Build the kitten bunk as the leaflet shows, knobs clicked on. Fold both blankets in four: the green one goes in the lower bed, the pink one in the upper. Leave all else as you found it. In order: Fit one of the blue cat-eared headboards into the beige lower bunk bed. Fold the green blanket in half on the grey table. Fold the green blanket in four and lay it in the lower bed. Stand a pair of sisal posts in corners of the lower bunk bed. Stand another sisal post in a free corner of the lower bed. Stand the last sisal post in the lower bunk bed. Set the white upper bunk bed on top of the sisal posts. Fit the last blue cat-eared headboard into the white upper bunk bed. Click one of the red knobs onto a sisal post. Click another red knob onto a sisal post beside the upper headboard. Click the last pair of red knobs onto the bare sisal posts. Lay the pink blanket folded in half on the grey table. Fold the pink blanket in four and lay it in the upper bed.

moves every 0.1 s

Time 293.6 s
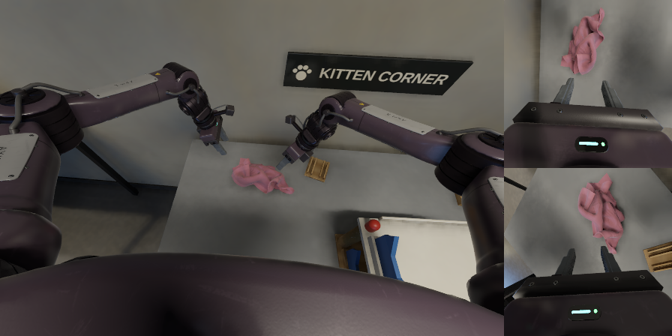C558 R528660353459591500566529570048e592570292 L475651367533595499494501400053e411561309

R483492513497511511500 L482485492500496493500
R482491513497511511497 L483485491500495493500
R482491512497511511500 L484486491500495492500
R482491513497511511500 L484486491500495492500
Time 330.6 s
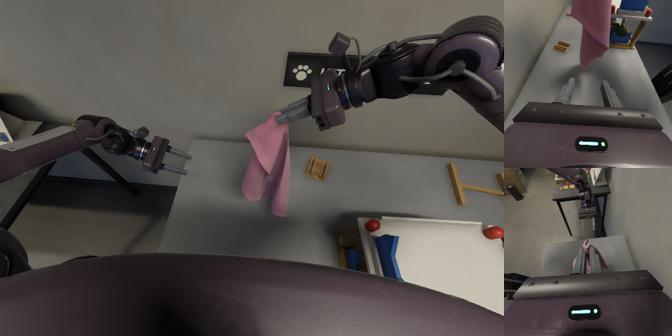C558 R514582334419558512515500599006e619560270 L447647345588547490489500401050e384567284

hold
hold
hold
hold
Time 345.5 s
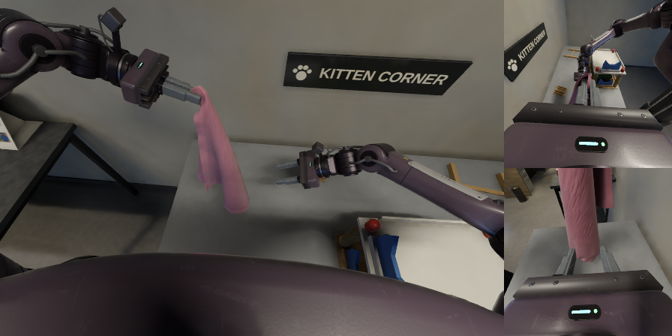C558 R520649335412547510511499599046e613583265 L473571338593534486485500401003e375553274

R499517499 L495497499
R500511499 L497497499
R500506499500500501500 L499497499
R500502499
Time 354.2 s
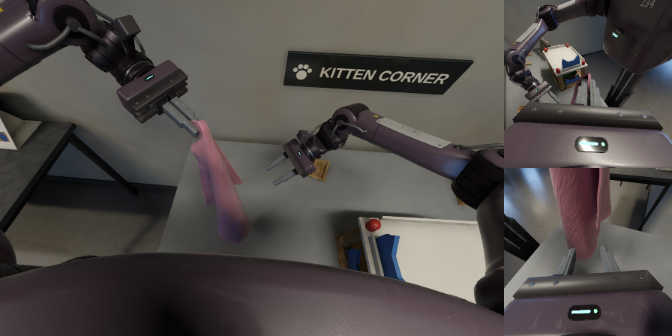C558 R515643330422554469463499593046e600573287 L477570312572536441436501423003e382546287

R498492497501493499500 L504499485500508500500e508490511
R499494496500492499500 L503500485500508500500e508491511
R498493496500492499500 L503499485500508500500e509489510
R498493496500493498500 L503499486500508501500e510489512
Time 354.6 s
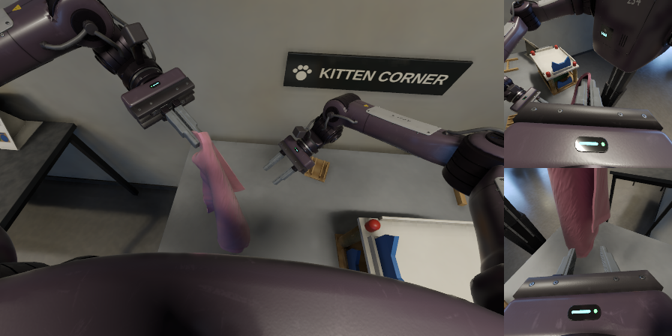C558 R514640329427556460452499588046e595568292 L478570307564537433428500431003e385542289

R499494496500494498500 L503499487500508501500e510488512
R499494497501494499500 L503499487500507500500e509488509
R499494496501494499500 L504499488501506500500e508490508
R499495496500495499500 L503500490501505500500e508490507
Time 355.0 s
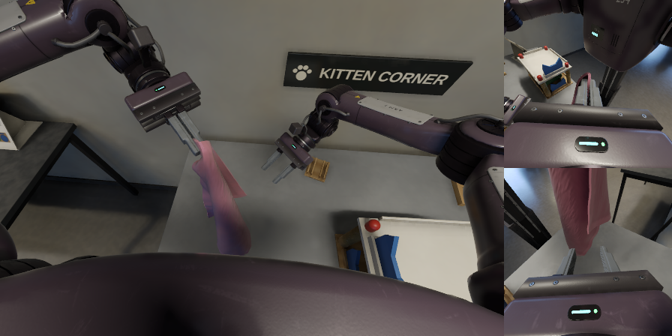C558 R513638328432558454444500583046e590564295 L478570302557537427421500438003e387538292

R500497497500497499500 L502500491500505500500e508489507
R499497498500498500500 L502499494e506491505
R500498497500498500500 L502499495500502500500e504493504
Le505495504
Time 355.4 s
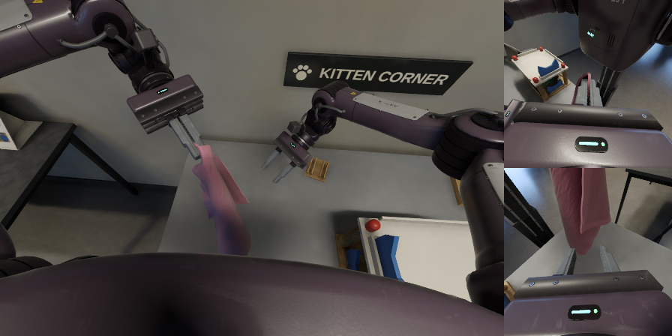C558 R513637328434558452442500581046e588563297 L479570300554537425419500442003e389535293

hold
hold
hold
hold
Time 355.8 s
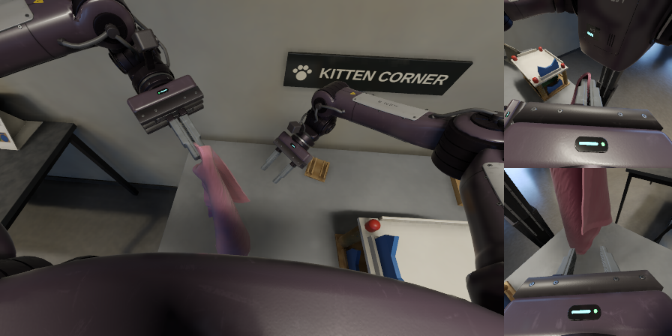C558 R513637328434558452442500581046e588563297 L479570301554537425419500442003e389535293

hold
L502499497
hold
hold
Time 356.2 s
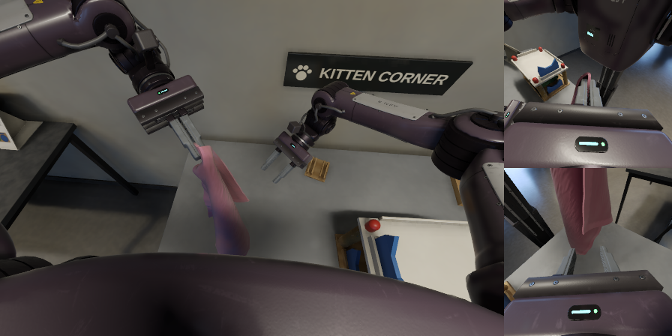C558 R513637328434558452442500581046e588563297 L479570300554537425419500442003e389535293

hold
hold
hold
hold
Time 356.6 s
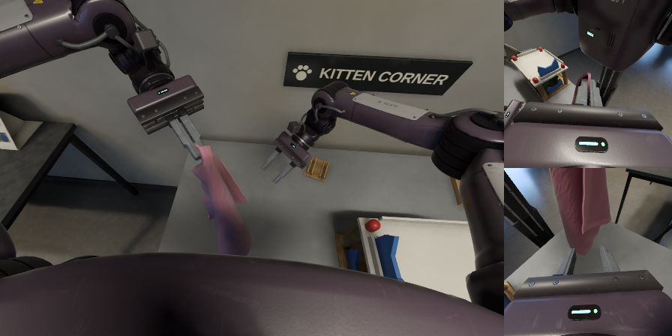C558 R513637328434558452442500581046e588563297 L479570300554537425419500442003e389535293

hold
hold
hold
hold
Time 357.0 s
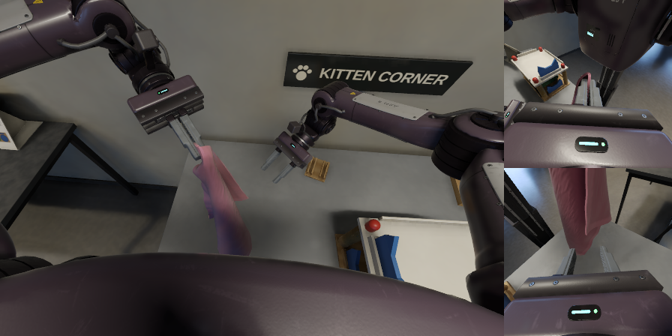C558 R513637328434558452442500581046e588563297 L479570300554537425419500442003e389535293

hold
hold
hold
hold
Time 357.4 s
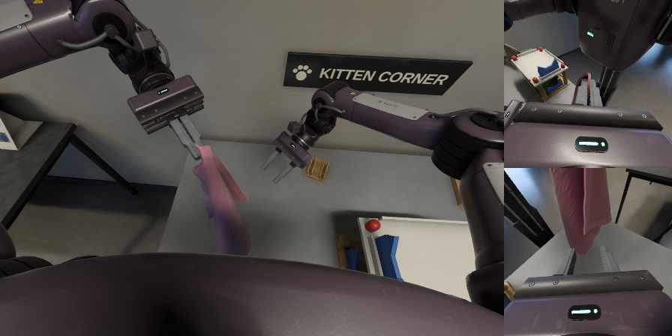C558 R513637328434558452442500581046e588563297 L479570300554537425419500442003e389535293

hold
hold
hold
hold
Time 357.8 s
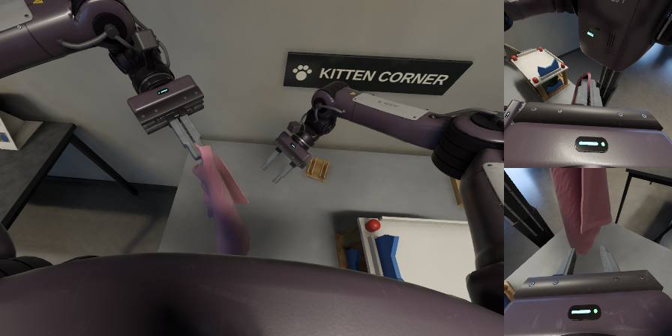C558 R513637328434558452442500581046e588563297 L479570300554537425419500442003e389535293

hold
hold
hold
hold
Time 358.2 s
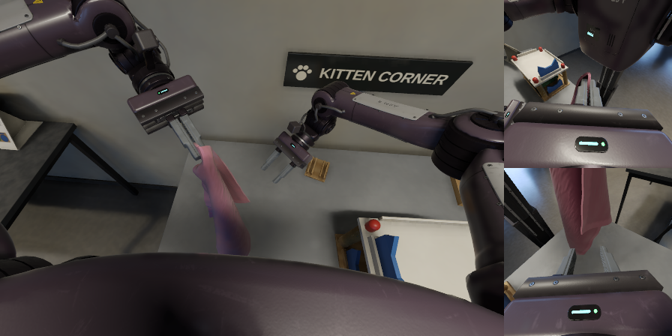C558 R513637328434558452442500581046e588563297 L479570300554537425419500442003e389535293

hold
hold
hold
R500499498500501501500
R499500496500502502500
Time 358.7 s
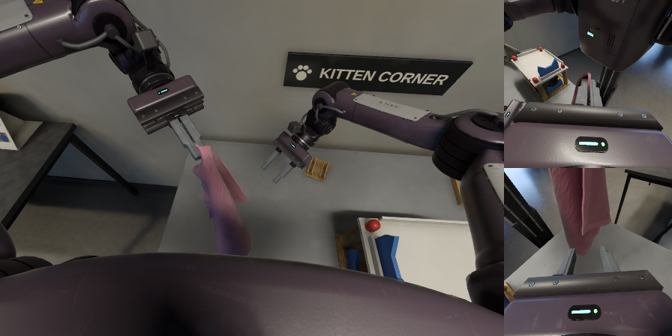C558 R512637328433557453442500582046e588563297 L479570300554537425419500442003e389535293

R498502494499503502500
R497503493499505503500
R496503491499506504500
R496504490498507505500
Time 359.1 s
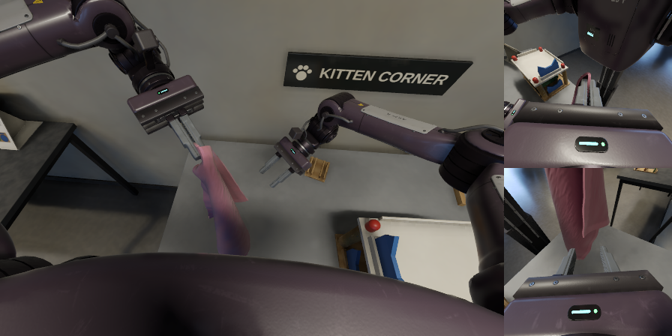C558 R510639325427553457449499586046e593568293 L479570300554537425419500442003e389535293

R495504490498508506500
R495504490498508505500
R495504490498508505500
R495504490498508506500
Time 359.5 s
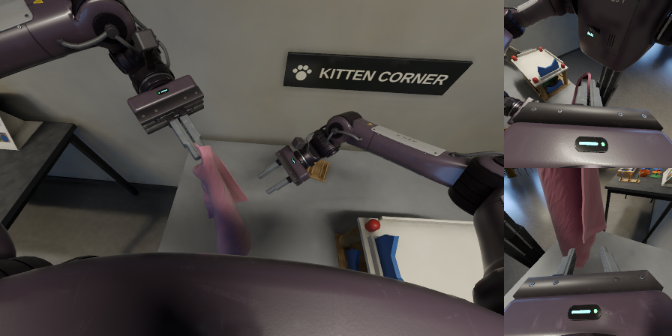C558 R508641321418545465460498592046e600575285 L479570300554537425419500442003e389535293

R495504490498508506500
R494504490498508505500
R495504490498508505500
R495504491498508506500
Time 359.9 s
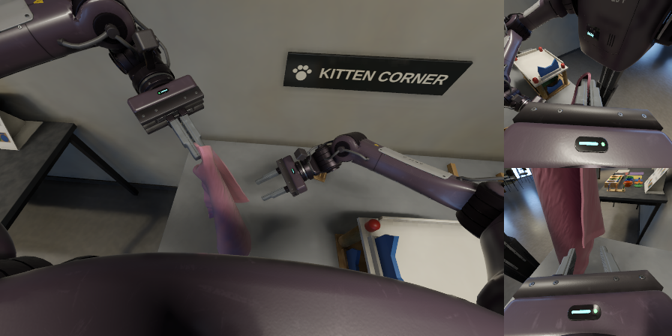C558 R505643318411537474472498596046e605582277 L479570301554537425419500442003e389535293

R495504491498508506500
R495505490498508505500
R494505490499507505500
R493505491499507505500
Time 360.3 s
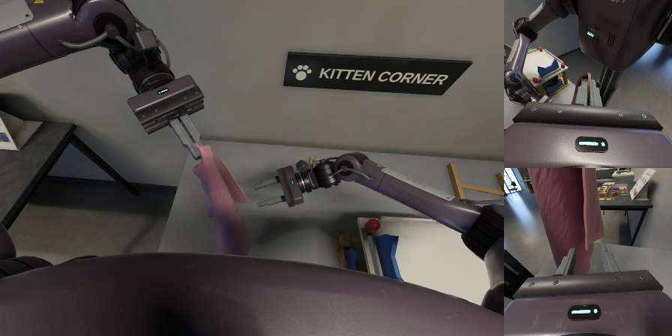C558 R503646314406529484483499599046e607588268 L479570301554537425419500442003e389535293

R490504493499506504500
R486505493499504502500
R482504495499502501500
R481505496
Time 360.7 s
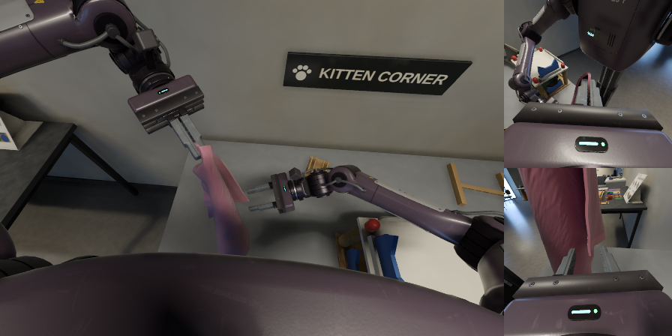C558 R496648312404526489488500599046e606592265 L479570301554537425419500442003e389535294

R483504497
R486503496
R491502497
R495501498
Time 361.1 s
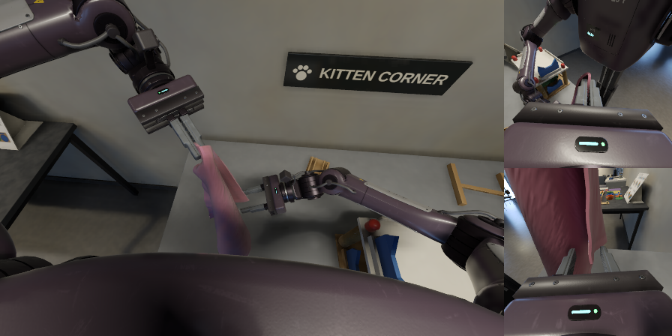C558 R490649311404526488488500599046e603595266 L479570301554537425419500442003e389535293

R498500499
R500500499
hold
hold
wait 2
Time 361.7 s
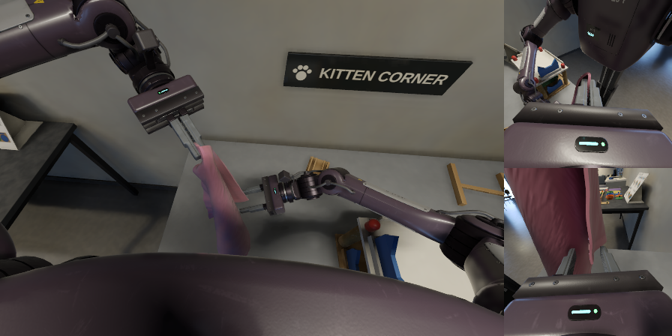C558 R490650311404526489488500599046e602595266 L479570301554537425419500442003e389535293

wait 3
R500499499500500500460
R500499499500500500460
R500499498501500501460
hold
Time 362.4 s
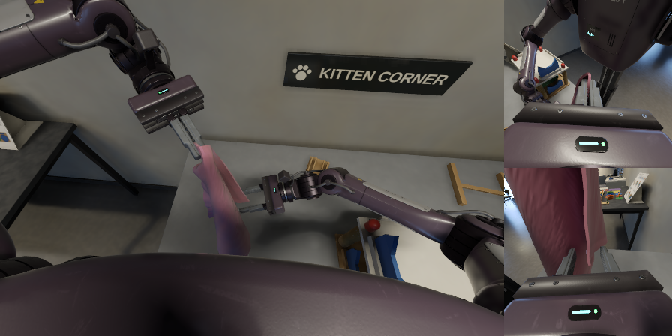C558 R490650311404526489488500599046e602595266 L479570301554537425419500442003e389535293

R501500499500500500500
R501499499500500500465
R501499499500500500500
hold
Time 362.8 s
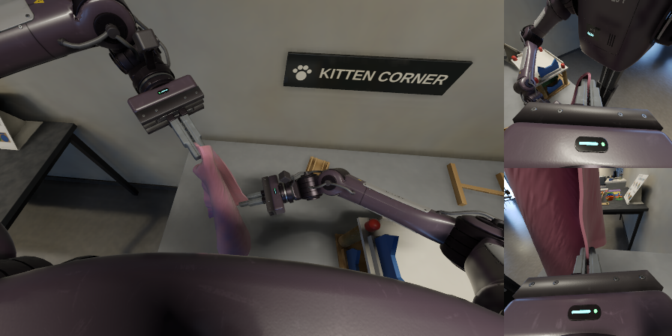C558 R490650311404525489488500599004e602595266 L479570301554537425419500442003e389535293

hold
hold
hold
hold
